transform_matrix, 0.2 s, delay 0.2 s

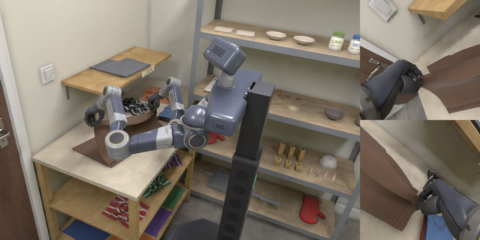R 518 -282 932, 0 0 -100, 100 -8 0, 0, tips 18 47 121, 16 62 126, 4 57 126, -13 52 122, -27 53 109. L 619 129 1024, -1 0 -100, -100 9 1, 0, tips 16 -51 120, 21 -65 125, 4 -62 125, -13 -60 121, -28 -61 109. Base. Camera -223 1182 1837, 31 -81 -50, -91 -40 7
right matrix: 0.075 0.997 -0.002 0.518 0.997 -0.075 0.004 -0.282 0.004 -0.002 -1.000 0.932; gripper: 0.000; thumb: 0.018 0.047 0.121; index: 0.016 0.062 0.126; middle: 0.004 0.057 0.126; ring: -0.013 0.052 0.122; little: -0.027 0.053 0.109
left matrix: -0.089 -0.996 -0.007 0.619 -0.996 0.089 0.000 0.129 0.000 0.007 -1.000 1.024; gripper: 0.000; thumb: 0.016 -0.051 0.120; index: 0.021 -0.065 0.125; middle: 0.004 -0.062 0.125; ring: -0.013 -0.060 0.121; little: -0.028 -0.061 0.109
base: 0.000 0.000 0.000

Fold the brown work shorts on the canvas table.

right matrix: 0.089 0.996 0.003 0.542 0.996 -0.089 0.007 -0.284 0.007 0.003 -1.000 0.908; thumb: 0.019 0.072 0.107; index: 0.020 0.038 0.116; middle: 0.005 0.046 0.120; ring: -0.013 0.053 0.122
left matrix: -0.098 -0.995 0.002 0.664 -0.995 0.098 0.002 0.125 -0.002 -0.002 -1.000 0.979; thumb: 0.020 -0.072 0.107; index: 0.020 -0.049 0.119; middle: 0.004 -0.052 0.121
